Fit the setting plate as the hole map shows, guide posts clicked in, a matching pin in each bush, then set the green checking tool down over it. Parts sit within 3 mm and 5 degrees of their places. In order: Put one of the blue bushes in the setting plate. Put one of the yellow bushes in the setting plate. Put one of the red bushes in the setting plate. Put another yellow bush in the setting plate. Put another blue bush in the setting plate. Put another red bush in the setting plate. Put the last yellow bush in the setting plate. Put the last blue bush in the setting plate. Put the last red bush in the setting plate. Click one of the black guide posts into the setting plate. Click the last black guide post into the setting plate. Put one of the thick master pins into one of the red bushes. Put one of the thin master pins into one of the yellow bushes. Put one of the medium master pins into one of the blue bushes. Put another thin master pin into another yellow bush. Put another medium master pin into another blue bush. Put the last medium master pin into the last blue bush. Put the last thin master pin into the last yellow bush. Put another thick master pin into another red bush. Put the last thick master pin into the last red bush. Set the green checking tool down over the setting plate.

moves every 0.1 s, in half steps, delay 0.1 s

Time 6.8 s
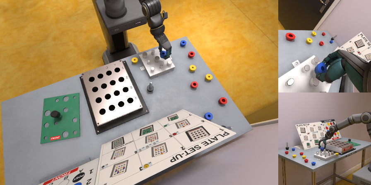C569 R527643358500600500555500416028t513518604i517559605m503558605e472567441

R377486419500532500500
R376486423500532500500
R373486424500532500500
R375484427500532500500
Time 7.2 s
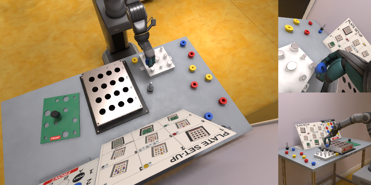C569 R507641346501600500539500408028t513518604i517559605m503558605e469568438

R375484427500532500500
R378486430499532502500
R389490436499528502500
R404498445499524502500
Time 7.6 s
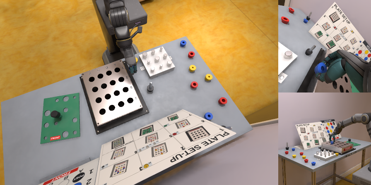C569 R488639335501600501523500403028t513518604i517559605m503558605e466569434

R428508457500518500500
R453516472498512499500
R474518483
R488512492
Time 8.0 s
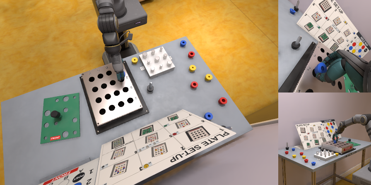C569 R477640328501600500513500401028t513518604i517559605m503558605e464572429

R495506496500502500500
hold
hold
hold
Rt500506499
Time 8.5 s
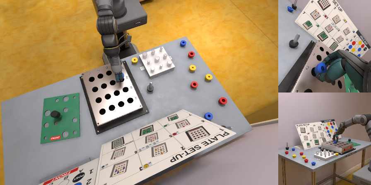C569 R476641328501600500512500401028t513518604i517559605m503558605e463573428

hold
hold
hold
R500510500
R500520500
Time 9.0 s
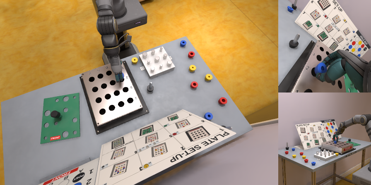C569 R476641328501600500512500401028t513518604i517559605m503558605e463573428

R498526499
R498526499
R498522499
R500520500
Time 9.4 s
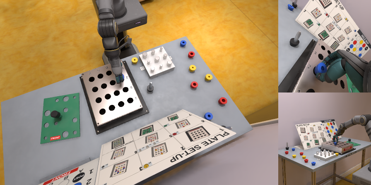C569 R476645328501600500512500401028t513518604i517559605m503558605e463573428

hold
hold
hold
hold
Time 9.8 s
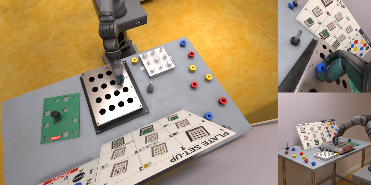C569 R476647328501600500512500401028t513518604i517559605m503558605e464574427

hold
R500504500
R500508500t500505499i500496499
Rt500502500i500499500m500499500
R498506499t500499500i500501500m500501500
Rt500499500i500501500m500502500
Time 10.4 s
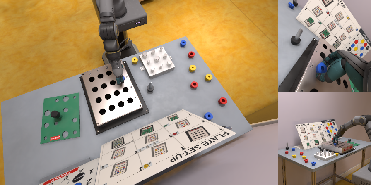C569 R476648328501600500512500401029t513518604i518559605m503559605e464574427

R498502499t500498500i500502500m500503500
Rt500497500i500503500m500503500
Rt500494500i500506500m500506500
Rt500495500i500506500m500506500
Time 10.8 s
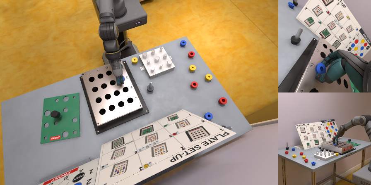C569 R476648328501600500512500401034t512515604i518562605m503562605e463574427

hold
hold
R502482501
R508464501500498500500t500499500i500501500m500502500
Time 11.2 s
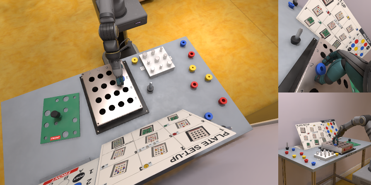C569 R476648328501600500512500401043t512511604i518567605m503567605e463574427

R537450508500494500500
R570448517500488500500i500501500
R605462526500482500500
R627476532500478500500
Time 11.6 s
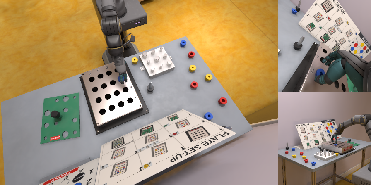C569 R482641329500600500516500401045t512510604i518568605m503569605e465573429

R639490533500476500500
R642496535500476500500
R644500535500476500500
R644504535500476500500
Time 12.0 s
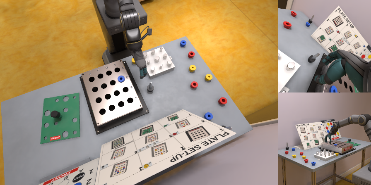C569 R503639334500600500528500404045t512510604i518568605m503569605e470572431

R644510535500476500500
R644514535500476500500
R644518535500476500500
R642520535500476500500
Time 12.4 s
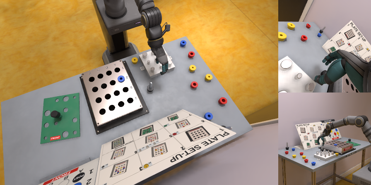C569 R526641339500600500540500408045t512510604i518568605m503569605e477575430

R642520535500476500500
R642520535501476498500
R640518534499476497500
R634520534499476497500
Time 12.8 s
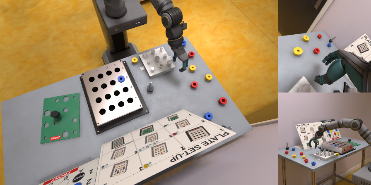C569 R549644345499600501552501414045t512510604i518568605m503569605e486581428

R617522528498480499500
R596526523500484500500
R566528516500488500500
R539526511
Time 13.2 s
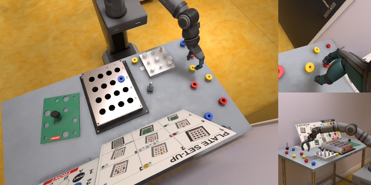C569 R567648349499600500561501421045t512510604i518568605m503569605e495591425

R517520506
hold
hold
hold
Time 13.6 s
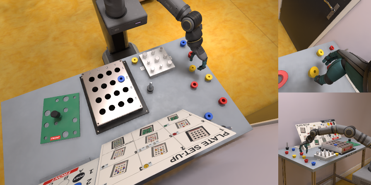C569 R571651350499600500563500422045t512510604i518568605m503569605e498595424

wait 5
R498496499
hold
hold
hold
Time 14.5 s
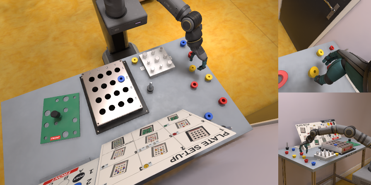C569 R571651350500600500563500422045t512510604i518568605m503569605e498595424

hold
R498514499
R498530499
R500546500
R500552500t500503500i500497500m500498500
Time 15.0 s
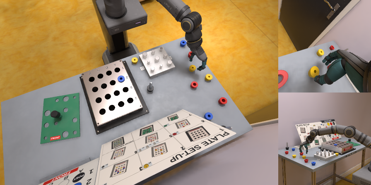C569 R571652350500600500563500422045t512510604i518568605m503569605e498595424

R500546500t500509500i500492500m500492500
R498536499t500512500i500488500m500488500
R498522499t500505500i500495500m500494500
Rt501504499i500497499m500499500
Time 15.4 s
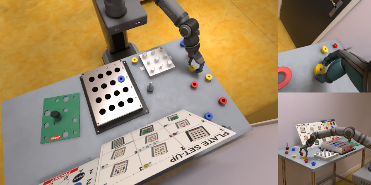C569 R571660350500600500563500422032t512517604i518561605m503562605e499597424

Rt501507499i500496499
Rt501509498i500494498m500500499
Rt501509498i500493499m500498499
hold
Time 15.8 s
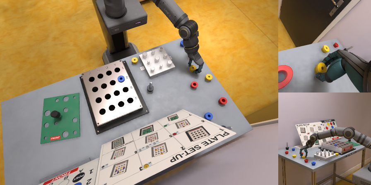C569 R571661350500600500563500422028t512519604i518560605m503561605e499598424

hold
R496480499
R489460496
R461438489501506498500
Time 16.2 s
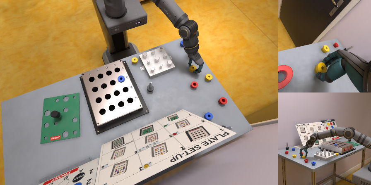C569 R571661350500600500563500422027t512520604i518560605m503560604e499597424

R429430480501512498500
R395434474500518500500
R375444469500522500500
R364454465500522500500
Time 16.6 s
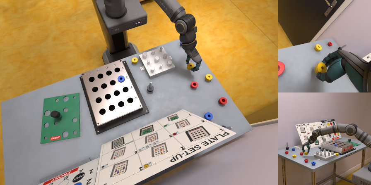C569 R562652348500600500559500419027t512520604i518560605m503560604e494590425

R360460464500524500500
R356464463500524500500
R358468463501524503500
R356468463502524501500
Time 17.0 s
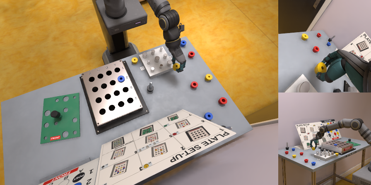C569 R538644342501600499547499412027t512520604i518560605m503560604e482578429

R358472463502524501500
R356476463500524500500
R356480463500526500500
R355486462499526502500
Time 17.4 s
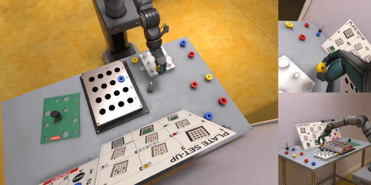C569 R519640337501600500536500407027t512520604i518560605m503560604e476575430

R355488462500526500500
R355492462502524501500
R356492463500524500500
R358492463499524502500
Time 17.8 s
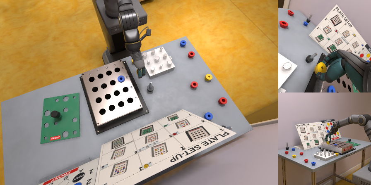C569 R496638331501600500523500403027t512520604i518560605m503560604e469573430

R362494465499524502500
R378500468499522502500
R399506475500518500500
R430514481500512500500
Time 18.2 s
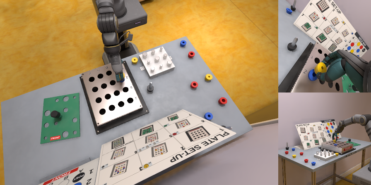C569 R475638326500600500510500401027t512520604i518560605m503560604e463573428

R457520490
R478516495
hold
R498504499
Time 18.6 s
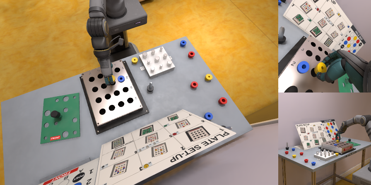C569 R466640323500600500505500400027t512520604i518560605m503560604e461575426

hold
hold
hold
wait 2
Rt502508499i499492498m501498500
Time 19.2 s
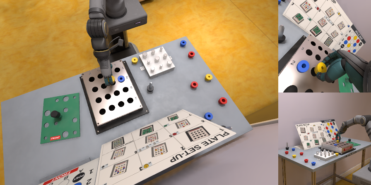C569 R465641323500600500505500400027t512520604i518560605m503560604e461575426

hold
hold
hold
hold
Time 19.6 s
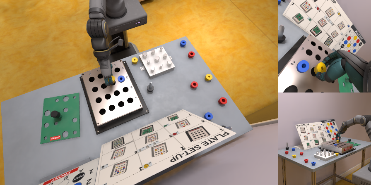C569 R465641323500600500505500400027t513520604i518560605m504559605e461575426

R500500500
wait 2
R500510500
R498520499
R498528499
R498526499
R500522500
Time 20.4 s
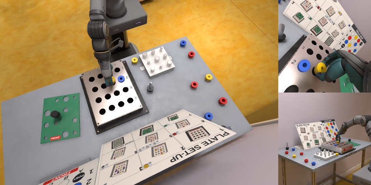C569 R465643323500600500505500400027t513520604i518560605m504559605e461575425

R500518500
R500512500
hold
hold
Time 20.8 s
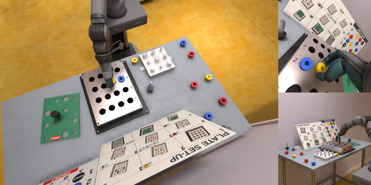C569 R465646323500600500505500400027t513520604i518560605m504559605e461576424

hold
hold
R500504500
R500510500t500507499i500495499
R500512500t500502500i500498500m500499500
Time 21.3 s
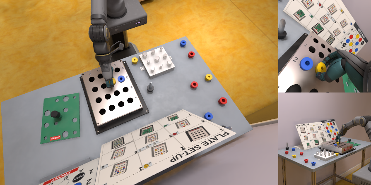C569 R465647323500600500505500400027t513519604i518560605m504559605e461576424

Rt500499500i500501500m500501500
Rt500499500i500501500m500502500
Rt500498500i500502500m500503500
Rt500498500i500502500m500503500
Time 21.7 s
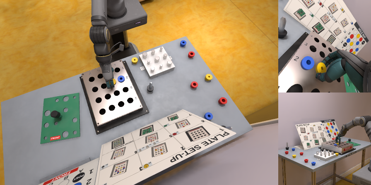C569 R465648323500600500505500400030t513518605i518561605m504560605e461576424

Rt500494500i500506500m500506500
Rt500494500
hold
hold
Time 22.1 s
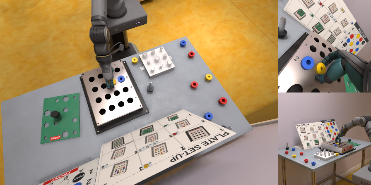C569 R465648323500600500505500400041t513512605i518567605m504566605e461576424

R500482500
R506466502t500499500i500501500m500502501
R535452509500494500500t500499500
R570454519500486500500
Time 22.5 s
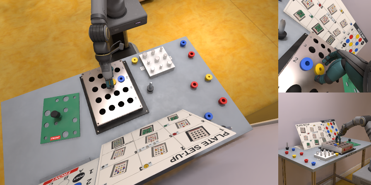C569 R466646324500600500505500400044t513511605i518568605m504568605e461576424

R602468528500478500500t500499500
R623486537500474500500
R631500544500472500500
R635506549500470500500
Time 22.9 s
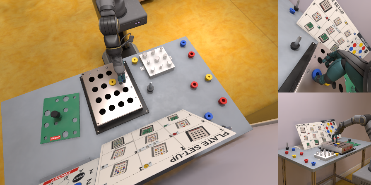C569 R484641329500600499518499402045t513510605i518568605m504569606e465573429

R635508556500470500500
R635510557503470499500
R632508561501470498500
R631508562500470500500
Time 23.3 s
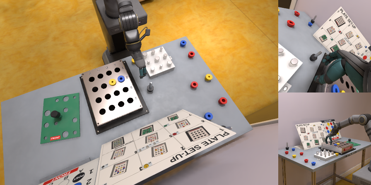C569 R502642336500600500532500405045t513510605i518568605m504569606e469572431

R628508564500470500500
R628510566502470501500
R627510568502470501500
R627510569500470500500
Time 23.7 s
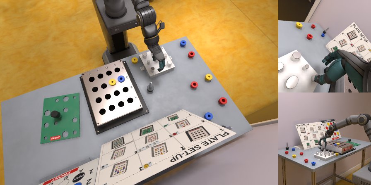C569 R523644346500600500547500412045t513510605i518568605m504569606e473571434

R626508571501470498500
R626508571501470498500
R626508571501470498500
R626510571500472500500
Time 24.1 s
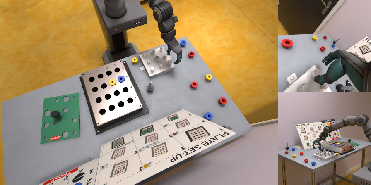C569 R543645357500600500561500420045t513510605i518568605m504569606e479572435

R624510571500472500500
R619510567500472500500
R604512556501476498500
R584516545501480498500
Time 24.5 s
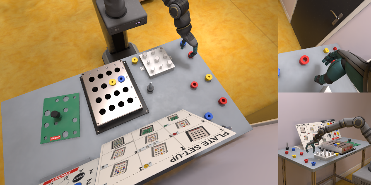C569 R563647368499600500572500431045t513510605i518568605m504569606e486576435

R557522532501486498500
R534524520
R516518508
hold
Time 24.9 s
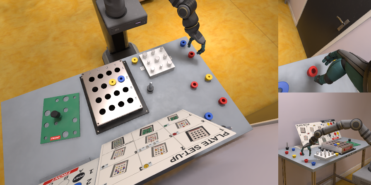C569 R572650373500600500577500436045t513510605i518568605m504569606e491580434

hold
hold
R498500499
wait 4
R496498499
hold
hold
